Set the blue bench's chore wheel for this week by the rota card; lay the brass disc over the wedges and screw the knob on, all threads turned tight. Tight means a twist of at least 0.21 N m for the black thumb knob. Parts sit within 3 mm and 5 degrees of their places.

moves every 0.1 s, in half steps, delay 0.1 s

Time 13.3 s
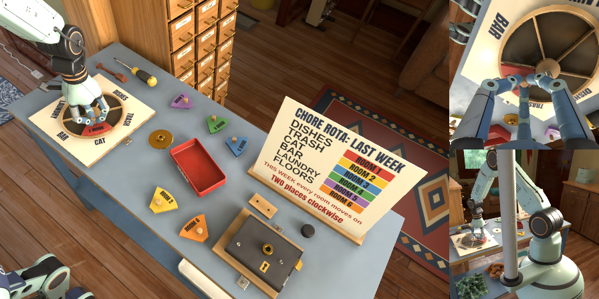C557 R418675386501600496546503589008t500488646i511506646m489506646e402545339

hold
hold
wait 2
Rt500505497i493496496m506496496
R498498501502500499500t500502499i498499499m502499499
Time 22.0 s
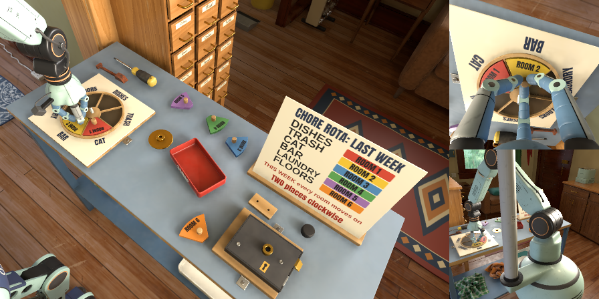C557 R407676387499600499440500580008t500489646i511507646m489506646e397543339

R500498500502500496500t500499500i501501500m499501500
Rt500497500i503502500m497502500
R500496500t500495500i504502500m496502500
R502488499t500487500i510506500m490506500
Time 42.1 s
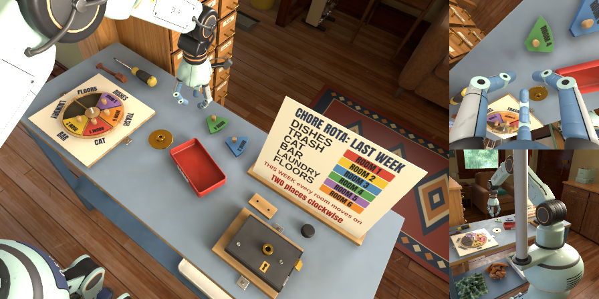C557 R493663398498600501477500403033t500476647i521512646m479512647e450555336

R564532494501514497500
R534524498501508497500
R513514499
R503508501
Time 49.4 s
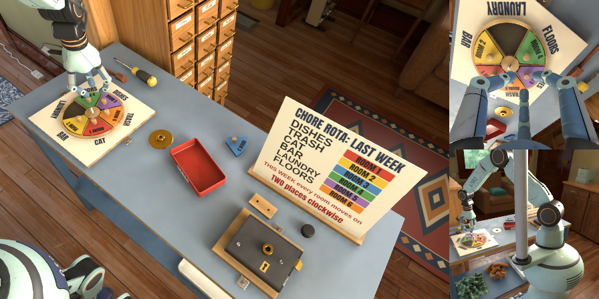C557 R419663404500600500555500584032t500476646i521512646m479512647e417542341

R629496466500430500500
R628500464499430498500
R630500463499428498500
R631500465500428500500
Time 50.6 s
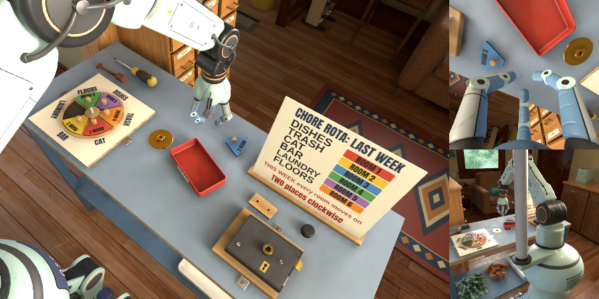C557 R505662381500600500416500554032t500476646i521512646m479512647e457551328

R565532484501464497500
R533524492501480497500
R512514497
R502508499500498500500
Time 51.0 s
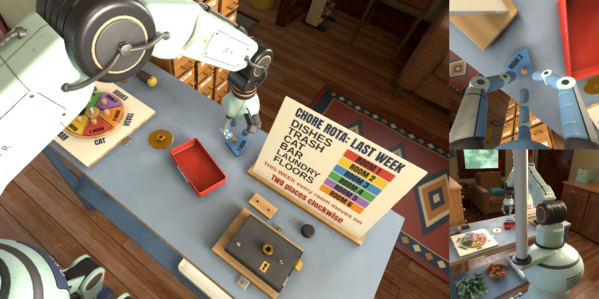C557 R520668377501600500404500527032t500476646i521512646m479512647e466560327

hold
R500502500
hold
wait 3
R498512501t500504500i496498500m504497500
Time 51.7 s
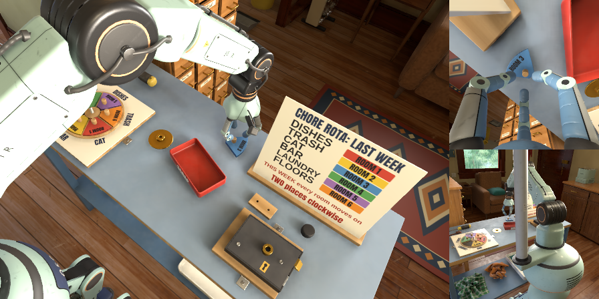C557 R521669377501600500403500526032t500476646i521512646m479512647e466561327

R497524502
R497534502t500504500m505497500
R498536501t500504500i496498500m505498500
R498528501t500504500i496498500m505498500
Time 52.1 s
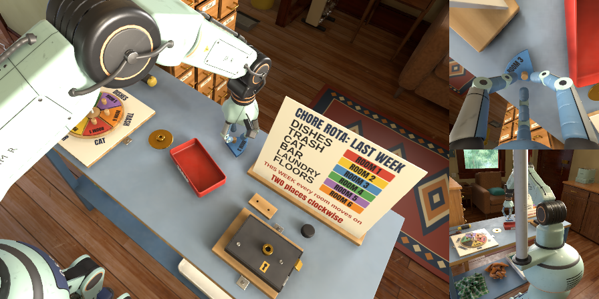C557 R520674377501600500403500526025t500479646i518510646m482510647e467564328

R500520500t500504500i496498500m505497500
Rt500504500i496498500m505497500
R499502498t500504500i496498500m505497499
Rt500504500i496497500m505497499
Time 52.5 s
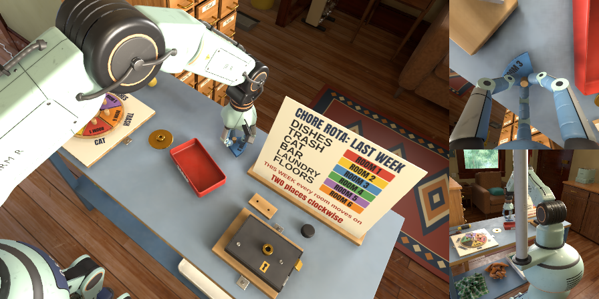C557 R520678377501600500403500526014t500484646i514508646m488507647e467567329

R500500500t500502500i498499500m501499500
R500498500t500503498i495497497m505497497
R498488501t500507496i490494494m511494494
R494472501500504500500t500510495i487492492m514492491
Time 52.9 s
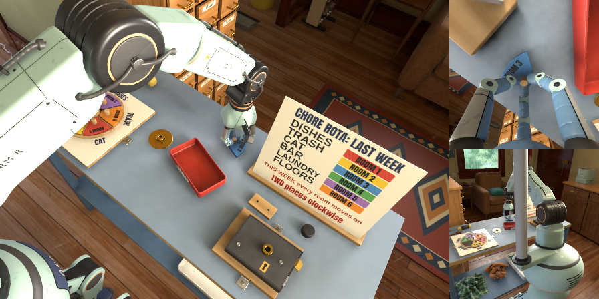C557 R520678377501600500403500526010t500486647i512507647m490506647e467566329

R477448505500516500500t500510495
R454428509500532500500
R422430514500552500500
R397446518498570501500
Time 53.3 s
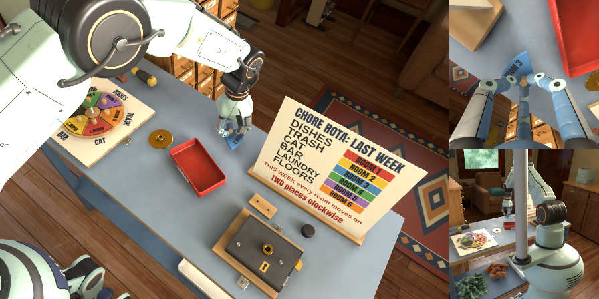C557 R515668378501600501408501539008t500487646i511506646m491505646e463557328

R381468523498582501500
R375490525498586501500
R369498523498590501500
R369500523498590501500
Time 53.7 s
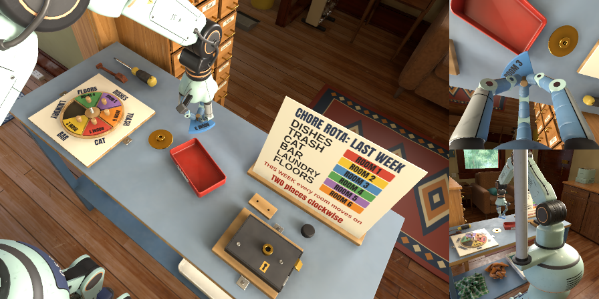C557 R490660383501600500445501583008t500487646i511506646m491505646e449544328

R370500525500590500500
R372500524500590500500
R371500522499590503500
R374498523499588503500
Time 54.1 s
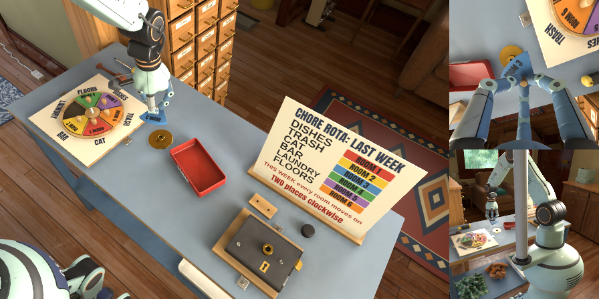C557 R461660388502600499510501599008t500487646i511506646m491505646e435538331

R372500524499590503500
R374500523499590503500
R374502523500590504500
R375506525500588504500
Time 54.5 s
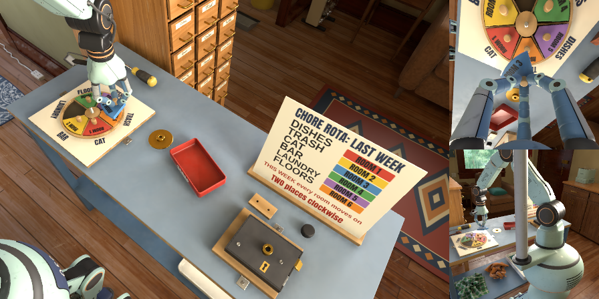C557 R432660393500600499570501571008t500487646i511506646m491505646e423536334

R387518522499578505500
R407532517499566505500m512493493
R437542512499546505500
R466544506499526505500
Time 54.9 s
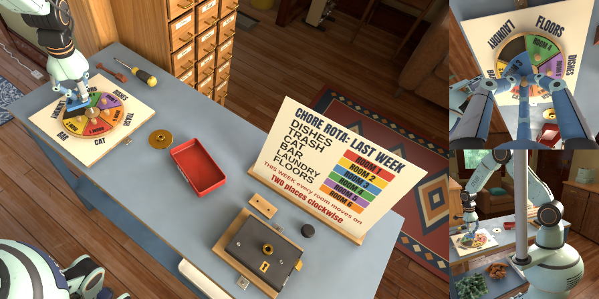C557 R407664397496600500598504520008t500487646i511506646m491505646e412539338

R487534501500512504500
R497518499502502503500
R500508500502500503500
R502504499
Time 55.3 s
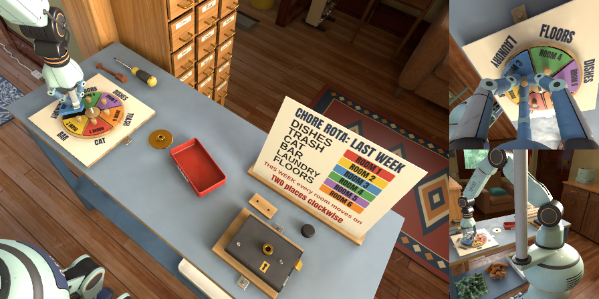C557 R403671398493600500599507508008t500487646i511506646m491505646e411543342

hold
hold
hold
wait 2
R501504502497500499500
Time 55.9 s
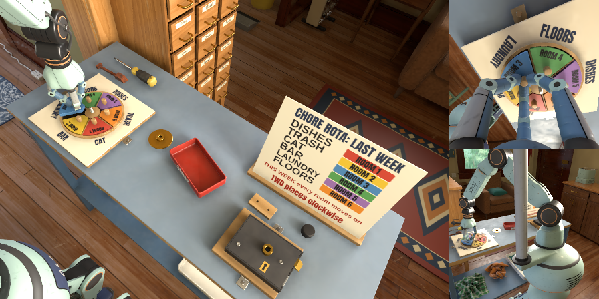C557 R403672398492600500599508508008t500487646i511506646m491505646e411543342

R503510501
R502514499497498499500
R500514500
R497514499498500492500
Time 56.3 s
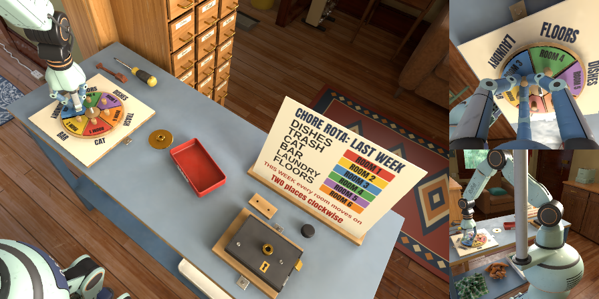C557 R403674398493600498599507509008t500487646i511506646m491505646e411545344

R496510500499500487500
R496506500501500490500
hold
hold
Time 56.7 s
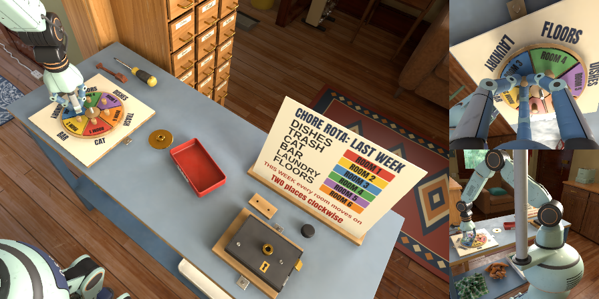C557 R402676398499600498600501508008t500487646i511506646m491505646e409547345

hold
Rt500507496i491494494m509495495
R500498500503500501500t500503499i497498499m503498499
Rt500499500i501501500m499501500
R500496500t500497500i503502500m497502500
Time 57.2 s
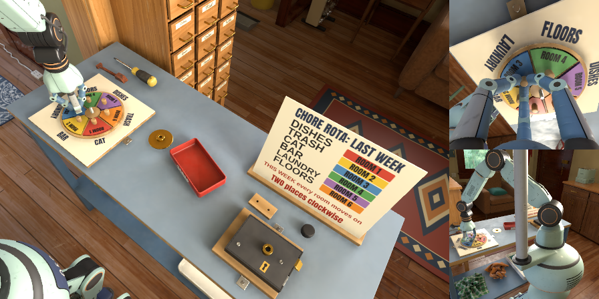C557 R403676398499600499600501508009t500486646i511507646m491505646e409546345

R501488502t500495500i504502500m496502500
R504474500500498500500t500484500i514508500m484509500
R520452495500492500500t500487500i512506500m486508500
R539436488500484500500t500492500i508505500
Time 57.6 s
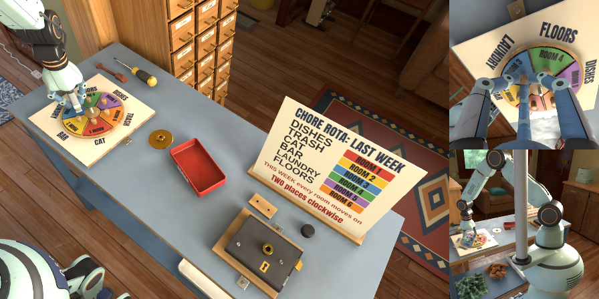C557 R403673398499600499600501509022t500479646i517510646m485508647e409544343

R568444477500472500500i503502500
R593464469500462500500m499501500
R612484465500454500500
R620496462500450500500
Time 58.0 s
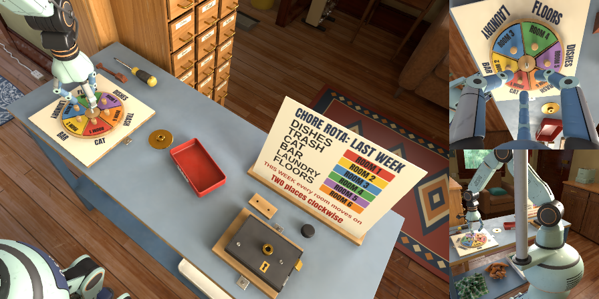C557 R417661393499600500596501529041t500471646i525514646m475514647e416536335

R623502463499450498500
R623506460499450498500
R619518461499450498500
R608530465500454500500
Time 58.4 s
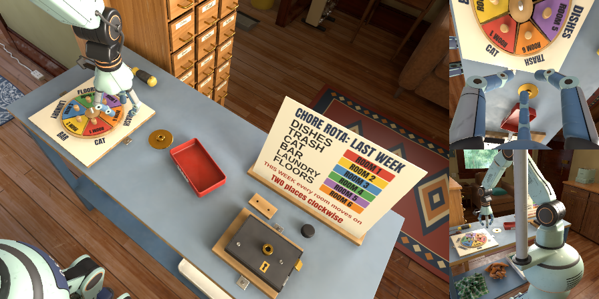C557 R444661385500600500578501562041t500471646i525515646m475515647e429535330

R588540472500464500500
R563540480499474498500
R535530488499484498500
R514516496
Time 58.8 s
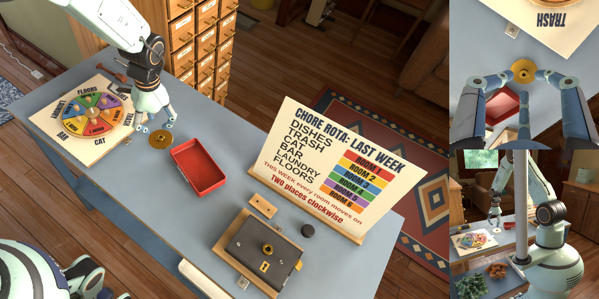C557 R464669379499600499558501582041t500471646i525515646m475515647e440540330

R504508500501498497500
R500506500
R498504501500500500500
hold
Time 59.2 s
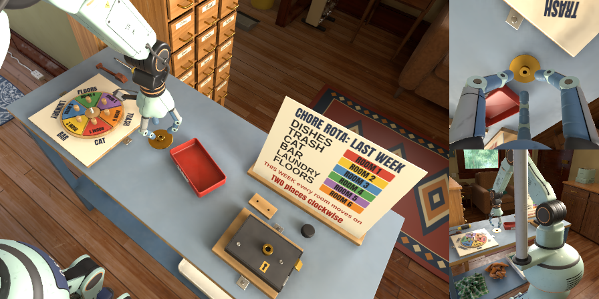C557 R466672378500600499555500583041t500471646i525515646m475515647e441542331

hold
hold
hold
R500512500t500504500i496498500m504497500
R501524502
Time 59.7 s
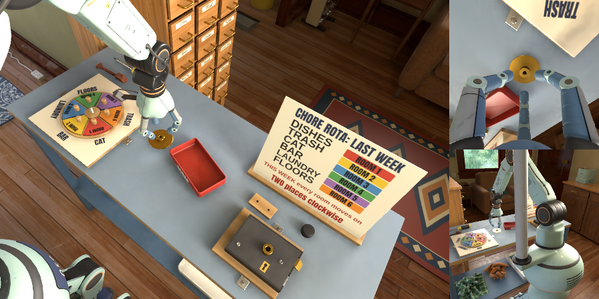C557 R466672378500600499555501583041t500471646i525515646m475515647e441542331

R501532502t500504500i496498500m504497500
R501536502t500504500i496498500m504498500
R500530500t500504500i496498500m504498500
R500520500t500504500i496498500m504498500
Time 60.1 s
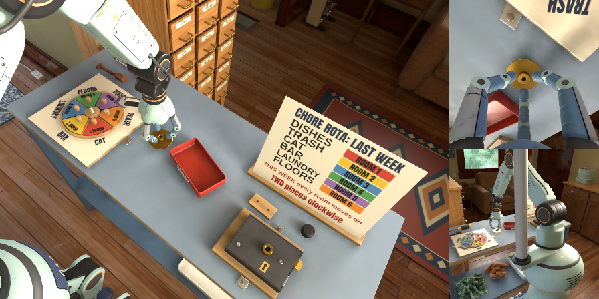C557 R466680378500600499555501583030t500477646i520512646m480511647e443546334

R500510500t500504500i496497500m504498500
Rt500504500i496497500m504498500
Rt500499500i496498500m504498500
Rt500499500i499499500m504498500
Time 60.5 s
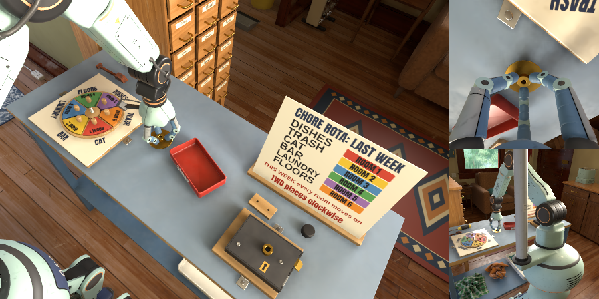C557 R466681378500600499555500583021t500480647i516509647m484509647e443548335

Rt500501500m501500500
Rt500509497i491495495m509495495
Rt500516493i482490489m517490489
Rt500520490i476486484m523487484
hold
R500496500
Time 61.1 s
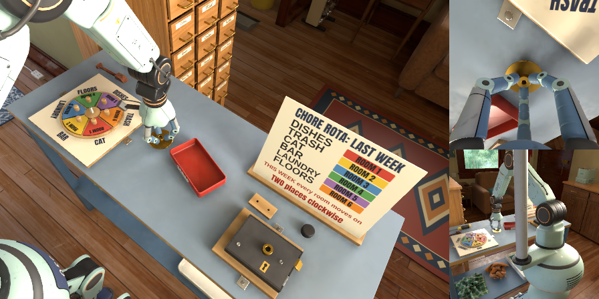C557 R466681378500600499555501583017t500483646i514509646m486507645e443548335

R498492501t500517491
R494484501500494500500m523489486
R484474505500486500500
R460448515500468500500
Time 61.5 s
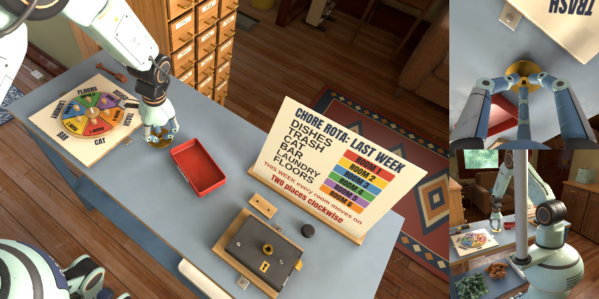C557 R466680379500600499554501584016t500483646i514509646m487507645e443547335

R436426525500446500500
R410424533500426500500
R392436538500412500500
R387462541498406501500
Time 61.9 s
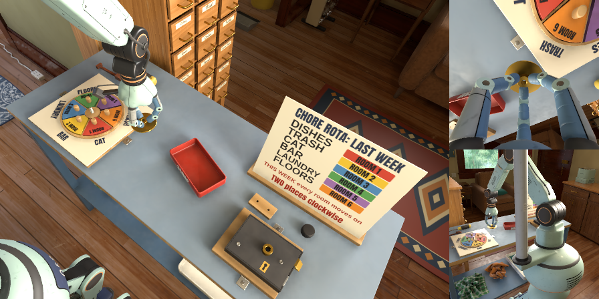C557 R452666384501600500518500598016t500483646i514509646m487507645e433537331

R385488542499404503500m523490486
R391510540499408503500
R396522537501414502500
R417530529501432502500
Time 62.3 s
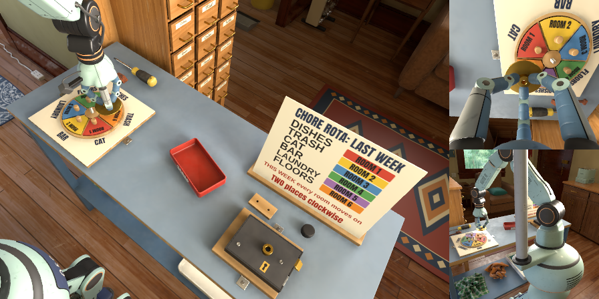C557 R427662392501600499449501586016t500483646i514509646m487507645e420536334

R444532520501452502500
R473524509501474502500
R490512503m523491486
R498506501
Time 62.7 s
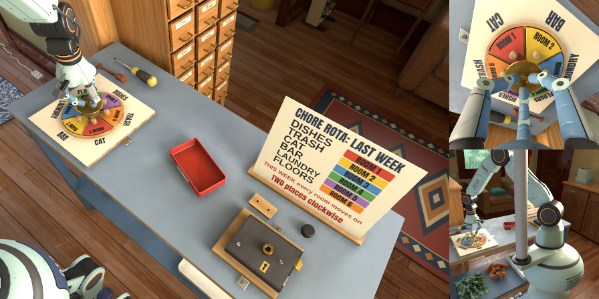C557 R414668397501600500420501560016t500483646i514509646m487507645e414541340

R500504500500500500500
hold
hold
hold
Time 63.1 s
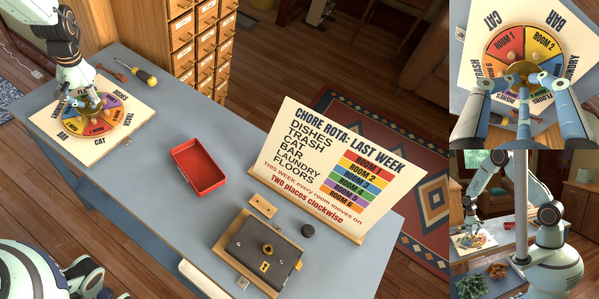C557 R414669397501600500420501560016t500483646i515509646m487508645e414542341

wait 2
R502502499
R501504497
R499504498
R500506500
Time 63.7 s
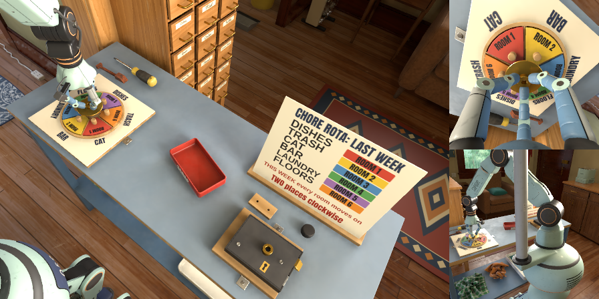C557 R414670397501600500420501560016t500483646i515509646m487508645e414542341

R500508500
R500508500
hold
Ri477487486m523492487
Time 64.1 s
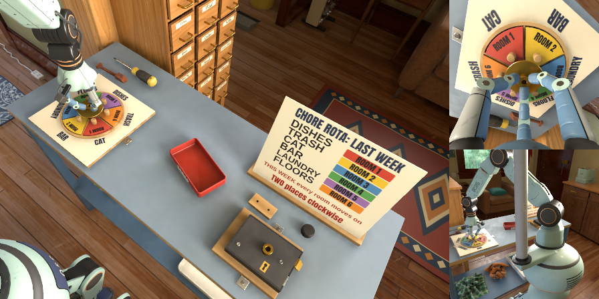C557 R414672397501600500420501560016t500483646i515509646m487508645e414543341

hold
hold
R500504500i476486484m523491486
R500510500
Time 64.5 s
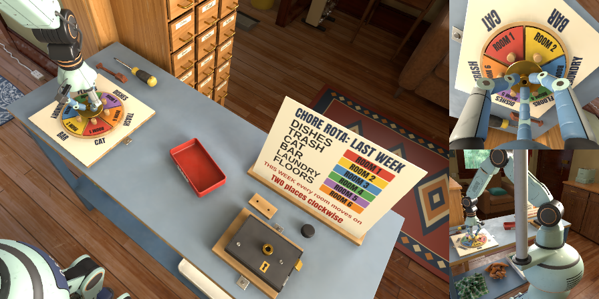C557 R414672397501600500420501560016t500483645i515509646m488509646e414543342

R500514500
R499514498
R499512498
R499510498
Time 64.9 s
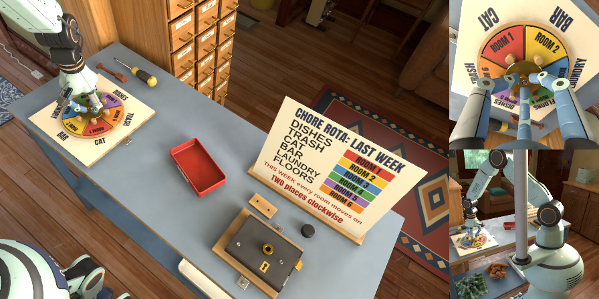C557 R414675397501600500420501560016t500483646i515509646m488509646e414544343

hold
hold
hold
Rt500509496i487493493m512495494
Rt500499500i499500500m501500500
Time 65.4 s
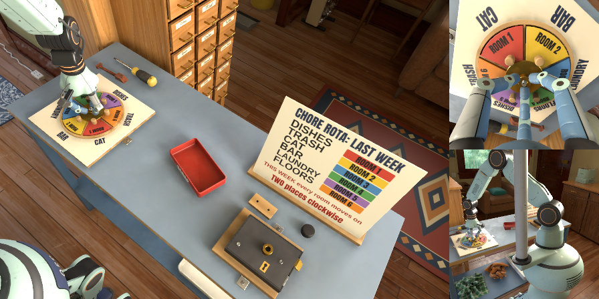C557 R414676397501600500420501560017t500483646i515509646m488509646e414545343

R500498500t500498500i502501500m498501500
R500496500t500496500i504502500m497502500
R502486499t500490500i509505500m490506500
R505472497500502500500t500487500i512506500m487507500
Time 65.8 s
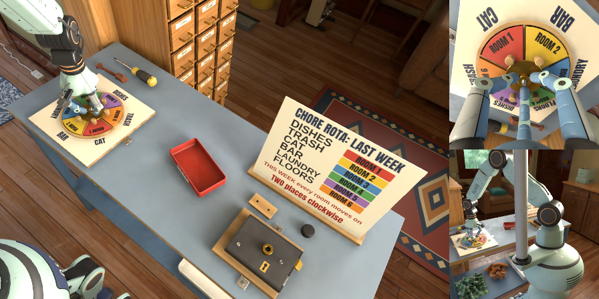C557 R414675397501600500420501560023t500480646i518511646m484510646e414545343

R521448488500506500500t500490500i509505500m489505500
R542432477500510500500i505502500
R571446459500516500500
R596470446500520500500
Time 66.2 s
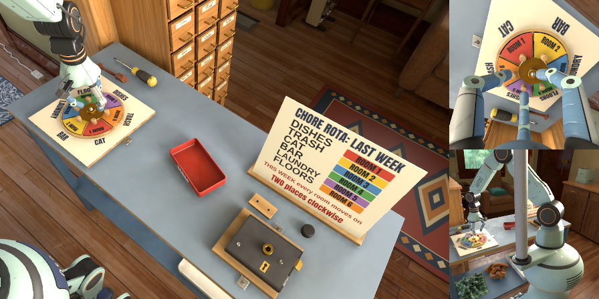C557 R420663393501600500423500564047t500468646i528516647m473516646e417538337

R610488438500524500500
R615498435499526498500
R618500433497528499500
R618500433499528498500
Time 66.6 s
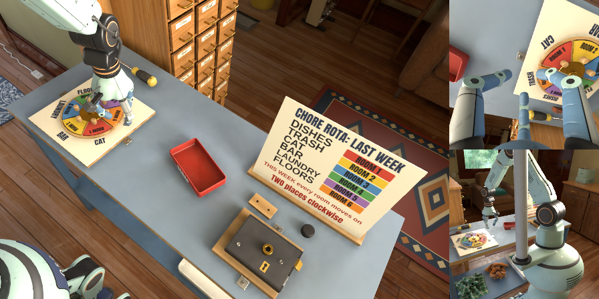C557 R445661379501600500437500577048t500468646i528516647m472516646e427532328

R618500433499526498500
R618500433499526498500
R617500434499526498500
R618502433499528498500
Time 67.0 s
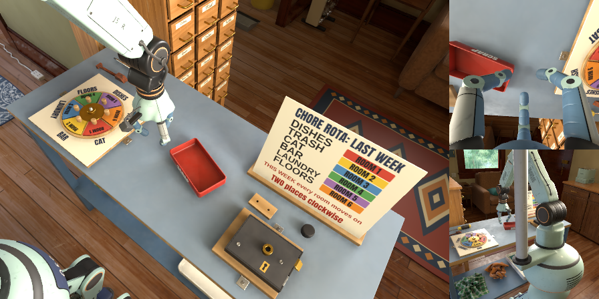C557 R471661364501600500454500589048t500468646i528516647m472516646e439531320

R617502434499528498500
R617500434499526498500
R617500434499526498500
R617502434499526498500
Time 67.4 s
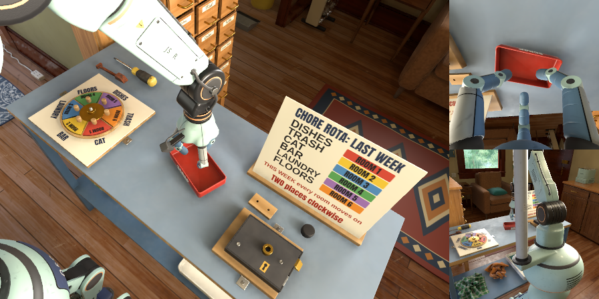C557 R497661349500600500473500596048t500468646i528516647m472516646e451533314

R617500434499526498500
R617500434500526500500
R618502433500526500500
R618502433499526498500
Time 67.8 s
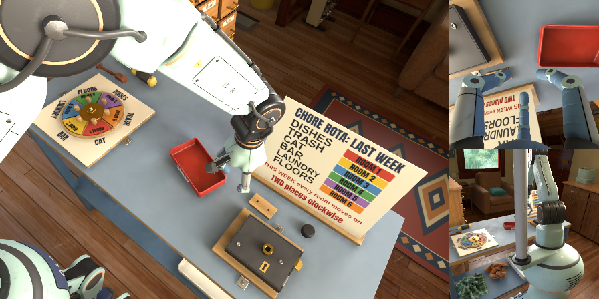C557 R523661334500600500493500600048t500468646i528516647m472516646e464540307

R615502435499528498500
R617504434499528498500
R612516437499524498500
R605528438499524498500
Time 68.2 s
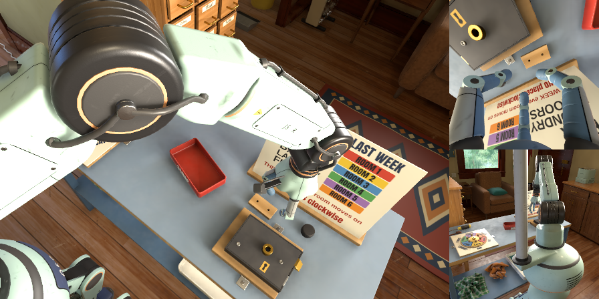C557 R549662320500600499514501599048t500468646i528516647m472516646e477552300

R581540453501520497500
R557544467501512497500
R532532483499506498500
R511518495
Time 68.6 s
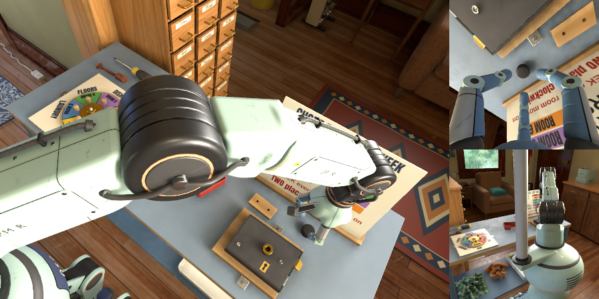C557 R566670310500600499526501597048t500468646i528516647m472516646e489569294

R503510501
R501506502
hold
hold
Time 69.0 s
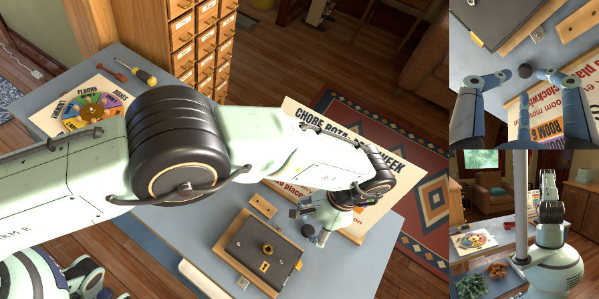C557 R567672310500600499527501596048t500468646i528516647m472516646e490572294

hold
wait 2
R498512501t500504500i496498500m504498500
R496524500
R496534500i496498500
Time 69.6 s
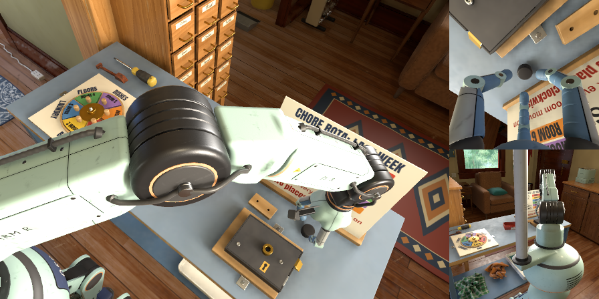C557 R566673310500600499526501596044t500470646i526515647m474515646e490573294

R497536502t500503501i496498500m503498501
R499528503t500503501i496498500m503498501
R500518500t500504500i496498500m504498500
R500510500t500505500i496498500m505497500
